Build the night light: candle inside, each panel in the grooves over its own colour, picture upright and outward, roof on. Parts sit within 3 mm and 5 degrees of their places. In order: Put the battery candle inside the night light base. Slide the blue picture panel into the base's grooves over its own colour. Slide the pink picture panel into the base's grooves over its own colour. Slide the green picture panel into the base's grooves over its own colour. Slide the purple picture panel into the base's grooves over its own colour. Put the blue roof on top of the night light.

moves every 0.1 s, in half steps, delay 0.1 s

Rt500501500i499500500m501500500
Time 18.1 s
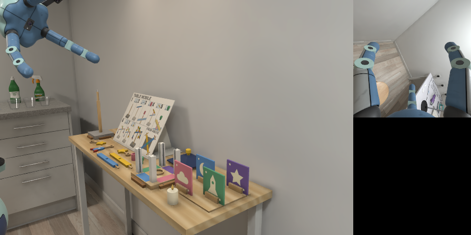C513 R454496371583537458471465411142t500418647i571541647m429541647e330461444

R501506504t500512500i490494500m510494500
R505514511499498501500
R511530526496492507500t500511499i491495499m509495499
R518548541496488513500t500507499i491495499m509495499
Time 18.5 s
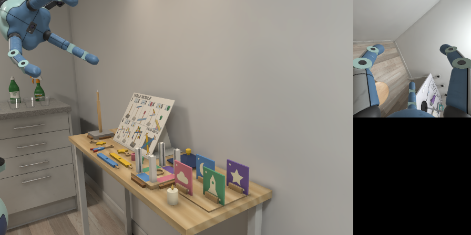C513 R455498373583538459472464411126t500429647i561535647m439535647e330461443

R524566557494482517500t500506500i490495500m510495500
R529578567490476521500t500505500i490494500m510494500
R530584574488472525500t500505500i489494500m511494500
R531584576485470528500t500507500i490494500m510494500
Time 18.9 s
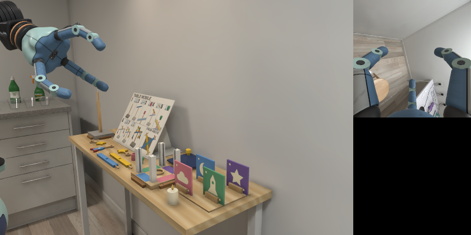C513 R460514385583547469491456411104t500437647i550529647m450529647e330460436

R531584576484466529500t500508500i490494500m510494500
R533584577482460531500t500509500i490494500m510494500
R533584574481458529500t500509500i496497500m504497500
R534586576480454531500t500509500i496497500m504497500
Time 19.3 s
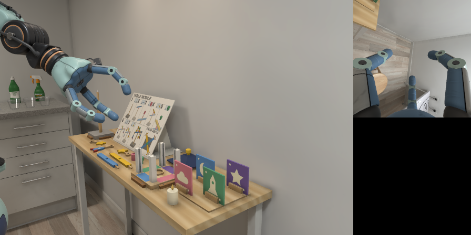C513 R467532401577562483525447419079t500447647i539522647m461522647e339458428

R534586576478452529500t500510500
R530582574480452528500t500503500i493496499m507496499
R530582574481450527500t500512498i481489495m519489495
R533584574480448525500t500504499i495498499m505498499
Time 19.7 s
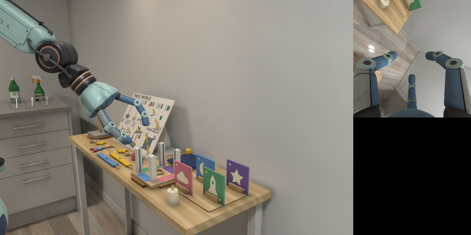C513 R474554419563578499566446448060t500457646i531517645m469517645e362459423

R533586574480450522500t500502500i505503501m495503501
R533586574480450522500
R530584571481452521500
R530584571483454517500
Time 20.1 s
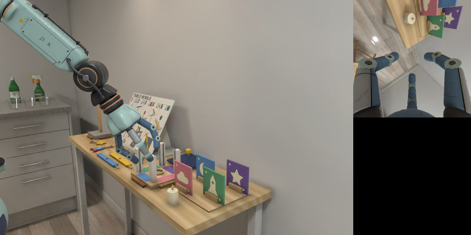C513 R480570433550587506586452480063t500459646i534519646m466520646e378463424

R530584571486458514500
R530584571486460514500
R530578566488466511500
R526570558491474508500
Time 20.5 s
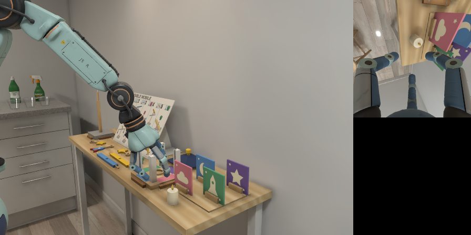C513 R487589448536593509592463514066t500459646i535520646m465520646e398472429

R519556540494484503500
R511536520497492500500
R506520509
hold
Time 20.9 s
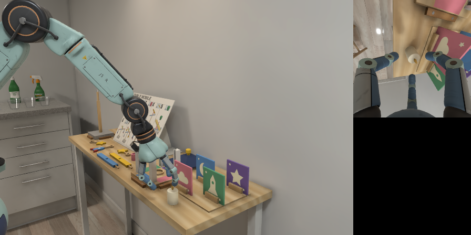C513 R490600456533594509591466525066t500459646i535520646m465520646e409481434

hold
hold
hold
R506510497t500504500i496498500m504498500
R511520497501500501500
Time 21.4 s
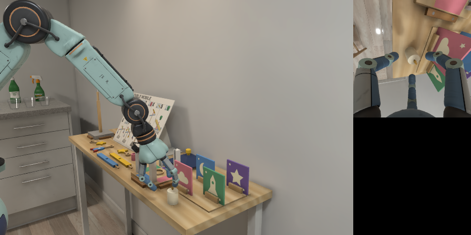C513 R490600456533594509590466525066t500459646i535520646m465520646e409482434

R516532499t500504500i496498500m504498500
R517540500t500504500i496498500m504498500
R516536502t500504500i496498500m504498500
R510526502t500504500i496498500m504498500
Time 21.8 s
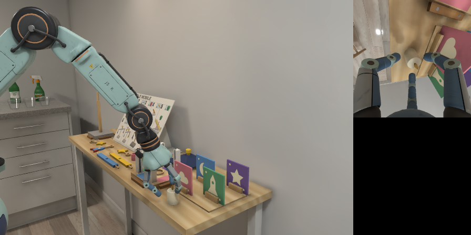C513 R493607456532594510591466525056t500464646i531518646m469518646e414486435

R504514501t500504500i496498500m504498500
Rt500504500i496498500m504498500
R500500500t500504500i496498500m504498500
Rt500504500i496498500m504497500
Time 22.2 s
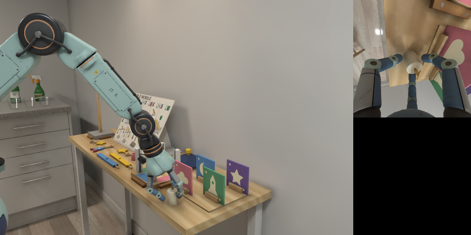C513 R495610456533594510591466525046t500469646i527516646m473516646e416489435

Rt500504500i496498500m504497500
Rt500504500i496497500m504497500
Rt500504500i496497500m504498500
Rt500504500i501500500m500501500
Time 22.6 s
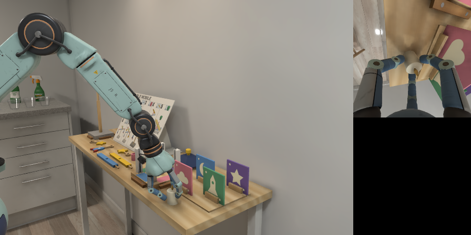C513 R495610456533594510591466525035t500474646i522513647m478512647e416489435

Rt500502499i495498498m505498498
Rt500509496i486492493m514492493
Rt500516493i477487488m523486488
Rt500518492i476486487m524486487
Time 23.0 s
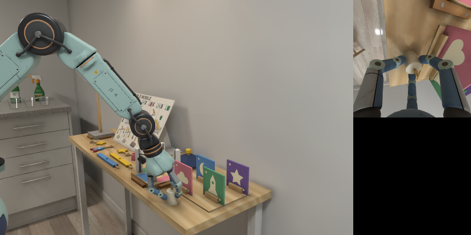C513 R495610456533594510591466525032t500476646i521512646m479512646e416489435

R500498500
R500488500m523488488
R500474503
R497450508500496500500i477488488
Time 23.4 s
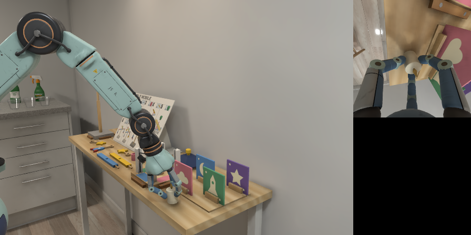C513 R495609456533594510591466525031t500476646i521511646m480510646e416488435

R494430520499492501500
R488416542499490501500
R482414565500486503500
R477424580499484504500
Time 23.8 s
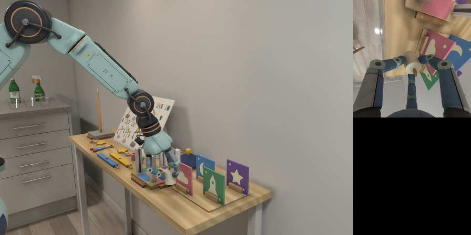C513 R493593463531594511589467531031t500476646i521511646m480510646e409481435

R474434591499482504500
R473444599497482503500
R470454604500482503500
R468474606500482503500
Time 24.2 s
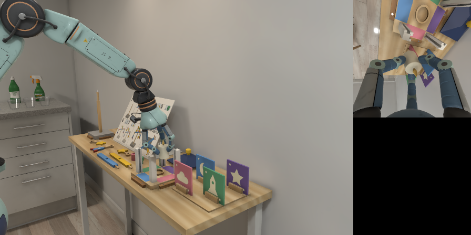C513 R487579483528595513585469543031t500476646i521511646m480510646e402477441

R470496601500482503500
R474534586501484501500
R482570562501488501500
R491578534500492500500
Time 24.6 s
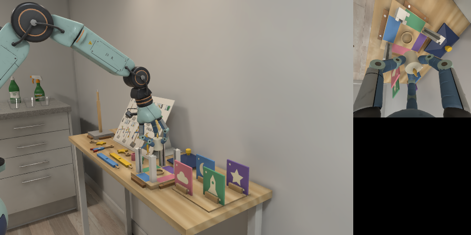C513 R481582503524596516580471553031t500476646i521511646m480510646e402479449

R496572513500494500500
R499554501
R500534497
R499516499m523489488
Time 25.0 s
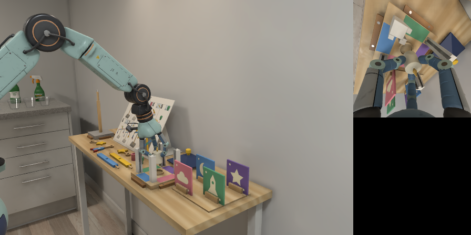C513 R480596506523596517578471556031t500476646i521511646m480510646e408486454

hold
R500500500
hold
hold
R500506500
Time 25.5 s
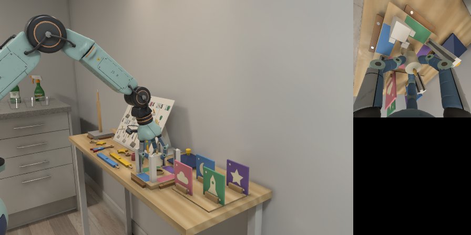C513 R480597506523596517578471556031t500476646i521511646m480511646e408486454

R501514499499500501500
R501520499
R500524500
R500522500
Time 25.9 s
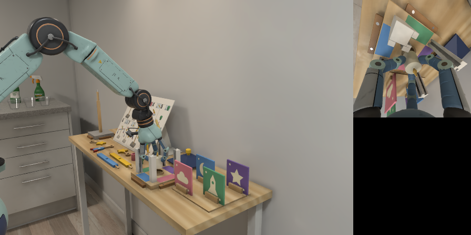C513 R480601506523596516578472556031t500476646i521511646m480511646e410489455

R500516500
R500514500
R500514500
R500512500
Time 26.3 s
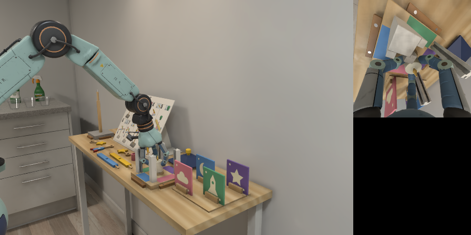C513 R480605506523596516578472556031t500476646i521511646m480511646e411490456

R500510500
hold
R500502500t500518491m523490488
hold
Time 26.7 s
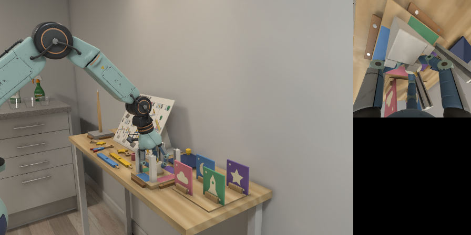C513 R480606506523596516578472556031t500477646i521511646m480511646e412491456

hold
R500500500t500513494i482491492m518491492
R500498500t500504499i494497498m506497498
Rt500499500i501500500m499500500
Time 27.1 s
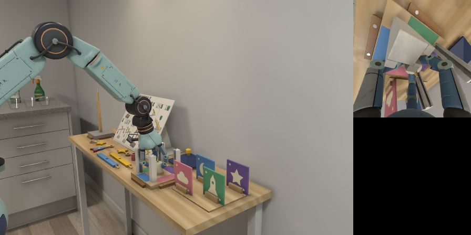C513 R480606506523596516578472556031t500477646i521512646m480512646e412491456

R500498500t500497500i502501500m497501500
R500488500t500495500i504502500m496502500
R500474500t500492500i506504500m493505500
R500452497499502501500m494504500
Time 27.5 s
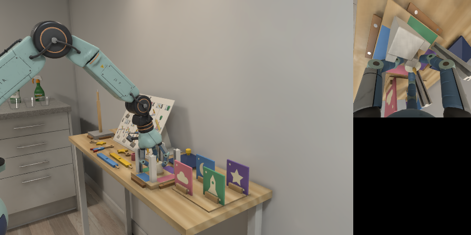C513 R480604506523596516578472556039t500472646i524514646m476513646e411490456

R502432493499504504500
R502414476497506508500
R505410453496508510500
R507426427494510511500
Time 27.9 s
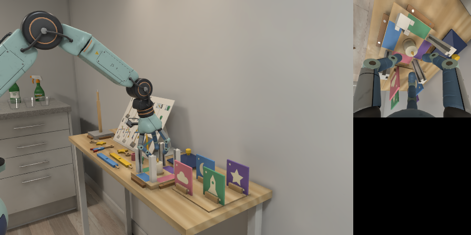C513 R480586500519597513581477553050t500467646i529517646m471516646e406482450

R509448403493512515500
R508474390491514517500
R508492387490514515500
R508500384490514515500
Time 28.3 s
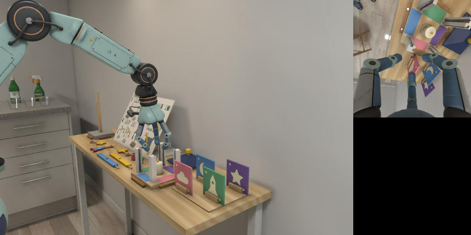C513 R481579481510599508588487547050t500467646i529517646m471517646e404479444

R509504386491512514500
R509506400493510510500
R506506417493508507500
R502504442496504504500
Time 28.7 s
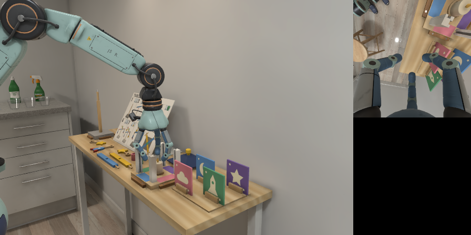C513 R483579457502600502592498540051t500467646i529517646m471517646e406479436

R502502465497502503500
R500500483
hold
hold
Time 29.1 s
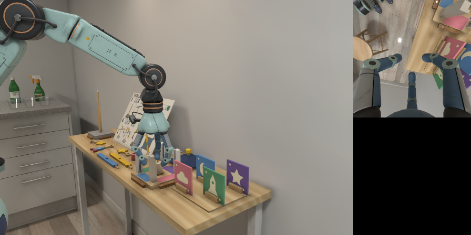C513 R483580450500600500592500538051t500467646i529517646m471517646e407479433

hold
B502502502
B510507508
R501502501 B520514517
B530522525
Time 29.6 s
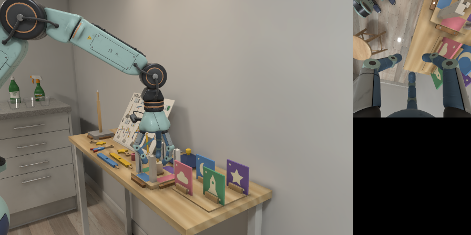C513 R486579455500600500591500540051t500467646i529517646m471517646e411479436

B538529532
B542532536
B544534538
B545534538
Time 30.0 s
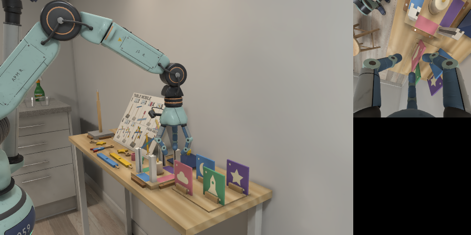C513 R499580477500600500587500548051t500467646i529517646m471517646e424479449

B542532535
B536527531
B529521525
B518514516
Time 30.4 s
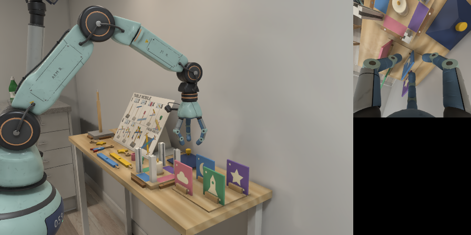C513 R513580505500600500582500558051t500467646i529517646m471517646e443479471

B508506507
hold
hold
hold
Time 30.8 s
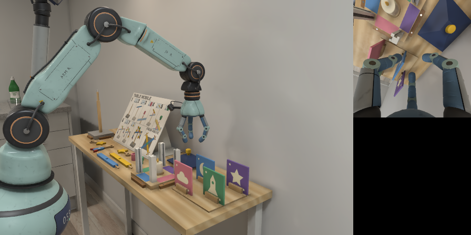C513 R514580507500600500581500559051t500467646i529517646m471517646e444479473

hold
hold
hold
R506502492t500502500i497498500m503499500
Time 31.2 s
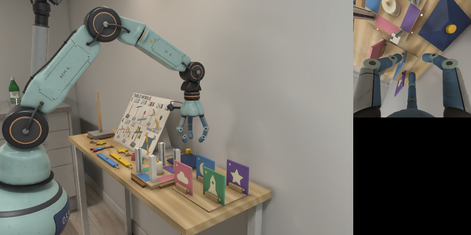C513 R514580507500600500581500559051t500467646i529517646m471517646e444479473

R513508479t500503500i496498500m504498500
R526514461t500503500i496498500
R536520445t500503501i496498500m504498500
R541524438t500503501i496498500m504498500
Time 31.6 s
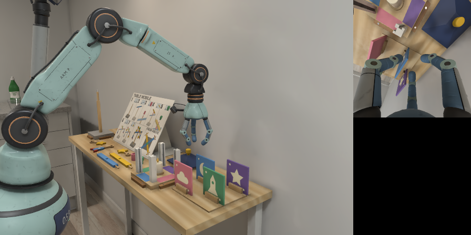C513 R518582501500600500581500559043t500470646i525515646m474515646e446480471

R539524443t500504500i497498500
R529520458499502499500t500502499i498498499
R516516476t500508497i490494496m509494496
R507508490t500503499i496498499m503498499
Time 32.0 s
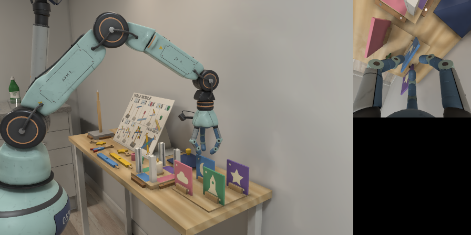C513 R525587491500600500581500558035t500473646i522512646m478513646e452484468

Rt500507498i492496497m508495497
R500500500t500496502i504503502m496502502
Rt500497502i505503502
Rt500501502i501500503m500500503
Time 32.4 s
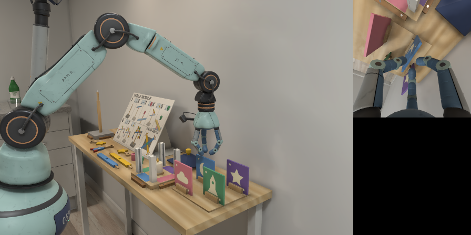C513 R526587490500600500581500558026t500477645i517510645m482510645e452485468

R499508499i498499501m502499501
R499516499501500501500t500505500m504498500
R499528499t500505500i495497500m505497500
R499536499t500505500
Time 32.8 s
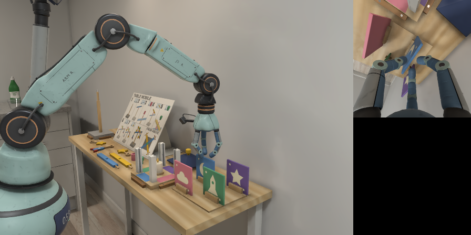C513 R526590490500600500581500558024t500480647i517510646m483510647e453485468

R499534499t500505500i496497500m504498500
R499522499t500505500i495497500m505497500
Rt500505500i495497500m505497500
Rt500505500i495497500m505497500
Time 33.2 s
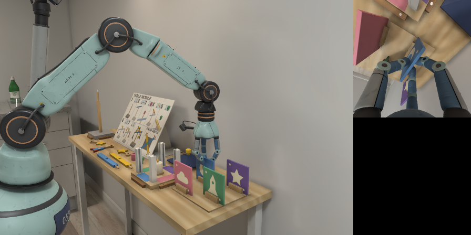C513 R525596489500600500581500558012t500486647i512507647m488507647e455488468

R500500500t500500499i499499500m505497500
Rt500499499m506496499
Rt500502499i498498499
Rt500514494i485491491m514491490
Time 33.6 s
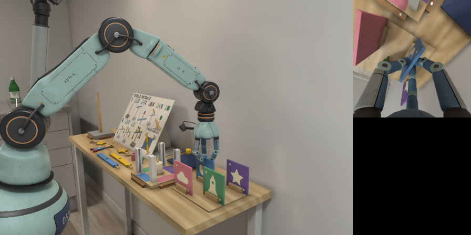C513 R525596489500600500581500558007t500485647i510506647m493505648e455488468

Rt500524487i474485480m524485479
Rt500530481i468481470m531481469
Rm529481471
Ri470482472m529481471
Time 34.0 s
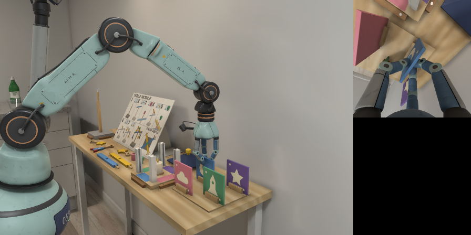C513 R525596489500600500581500558001t500489646i506505645m496505646e455488468

R500498500t500527482
R500488500
R500476500
R500456500
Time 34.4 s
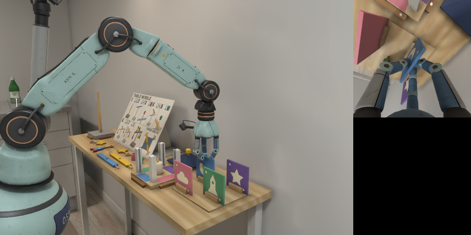C513 R525594489500600500581500558001t500489646i506505645m496505646e455487468

R500436500
R496416501499498499500
R487400504
R463404508497500500500
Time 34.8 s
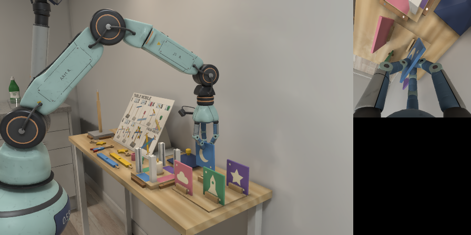C513 R525579490501600500581500559001t500489646i506505645m496505646e450482467

R438418513496500499500
R415446515
R396468519497500497500
R391488519
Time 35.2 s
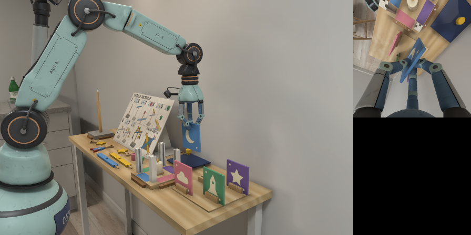C513 R510564492502600498581499559001t500489646i506505645m496505646e435471465

R389496521497500500500
R389500521497500500500
R392500521497500500500
R403502518
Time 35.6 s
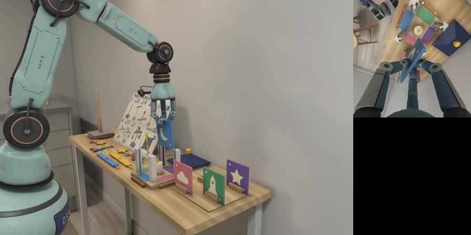C513 R486563497504600496581499559001t500489646i506505645m496505646e418463460

R419504514499500501500
R446506510
R467508506
R486506503
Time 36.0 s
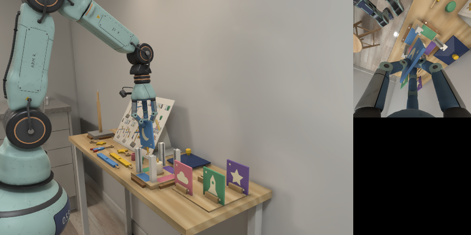C513 R470564500505600495581499559001t500489646i506505645m496505646e408460456

hold
hold
R500504500499502501500
R500508500
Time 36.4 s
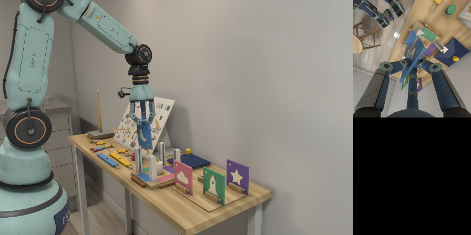C513 R469564500504600494581500558001t500489646i506505645m496505646e408460456

R500510500500502503500
R499510499499504504500
R499512499
R500512500500500500500
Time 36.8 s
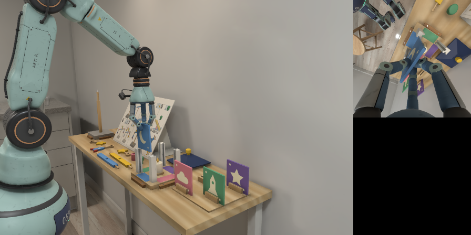C513 R469567500501600493583503556001t500489646i506505645m496505646e410460457

R499510501
R496508504
R497510503501500501500
R501514499503500503500
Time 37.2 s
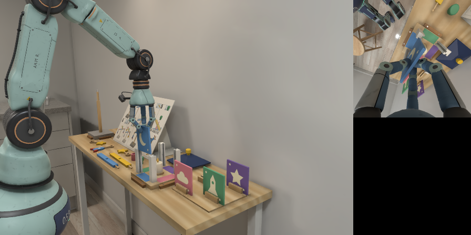C513 R469569500502600494582502557001t500489646i506505645m496505646e410461458

R506522492507500504500
R507534490510500507500
R504552493
R503566497
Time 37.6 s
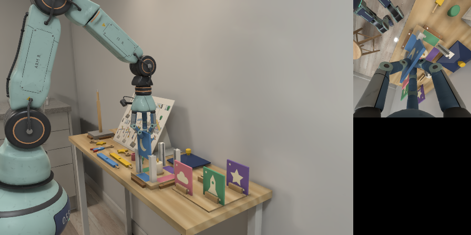C513 R470575499498600499582503557001t500489646i506505645m496505646e413461459

R500570500
R500564500501500499500
R499550499
R500534500
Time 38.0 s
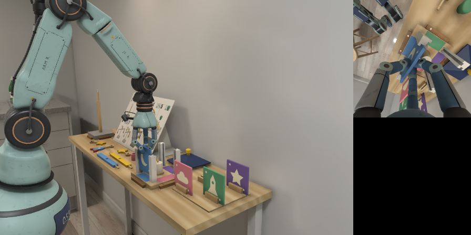C513 R470590499498600499582503557001t500489646i506505645m496505646e421465464

R500520500
R500510500
hold
hold
